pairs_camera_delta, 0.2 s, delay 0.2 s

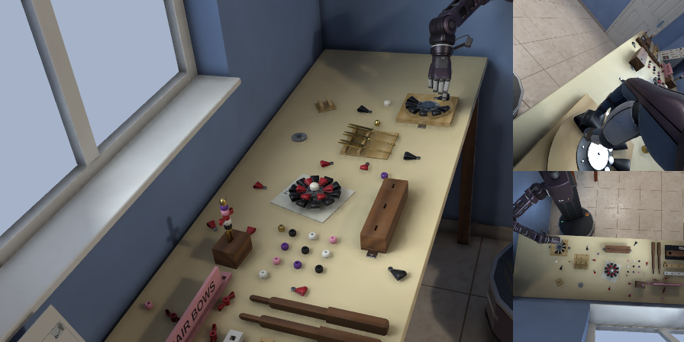R 561 -226 1925, 12 83 55, -25 56 -79, 8, tips 12 24 105, 13 53 105, 6 37 59, -8 35 53, -18 34 48. Base. Camera 1021, -13 -82 -55

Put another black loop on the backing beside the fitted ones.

position x=+11 y=+4 z=+23 rotation rx=-0.3 ry=-4.1 rz=-3.2 grip=-4 thumb thumb_x=+0 thumb_y=+3 thumb_z=+0 index index_x=+0 index_y=-2 index_z=+0 middle middle_x=+0 middle_y=+0 middle_z=+0 ring ring_x=+0 ring_y=+0 ring_z=+0 little little_x=+0 little_y=+0 little_z=+0 | base forward=+0 left=+0 turn_left=+0.0
